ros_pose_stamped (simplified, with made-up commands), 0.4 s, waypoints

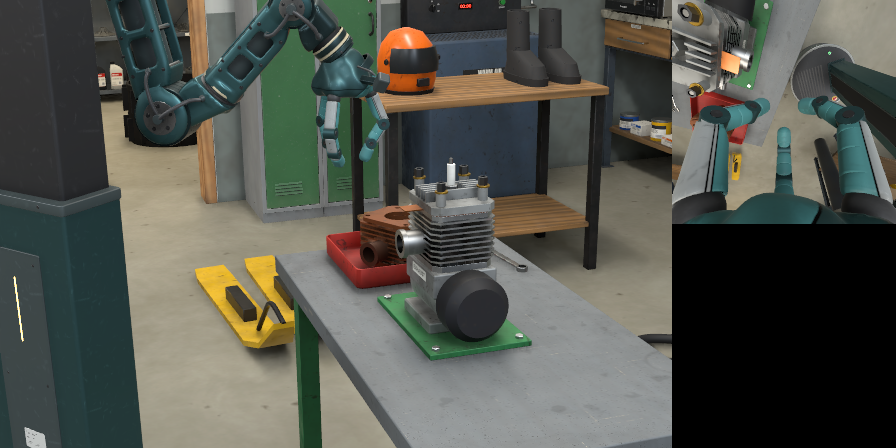R 232 -300 301, 0 0 -100, -66 75 0, 39, tips 0 -28 152, 24 14 152, -24 14 153. Base. Camera -1030 -1163 664, 78 55 -30, 57 -82 -3
pose: {position: {x: 0.2321, y: -0.3000, z: 0.3012}, orientation: {x: -0.352, y: 0.936, z: -0.002, w: 0.000}}
gripper: {position: 0.0394}
thumb: {thumb_x: 0.0000, thumb_y: -0.0280, thumb_z: 0.1523}
index: {index_x: 0.0242, index_y: 0.0140, index_z: 0.1521}
middle: {middle_x: -0.0242, middle_y: 0.0140, middle_z: 0.1525}
base: {forward: 0.0000, left: 0.0000, turn_left: 0.000}

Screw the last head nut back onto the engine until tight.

pose: {position: {x: 0.2305, y: -0.2967, z: 0.3012}, orientation: {x: -0.352, y: 0.936, z: 0.001, w: 0.000}}
gripper: {position: 0.0395}
thumb: {thumb_x: 0.0000, thumb_y: -0.0281, thumb_z: 0.1523}
index: {index_x: 0.0245, index_y: 0.0137, index_z: 0.1521}
middle: {middle_x: -0.0245, middle_y: 0.0137, middle_z: 0.1525}
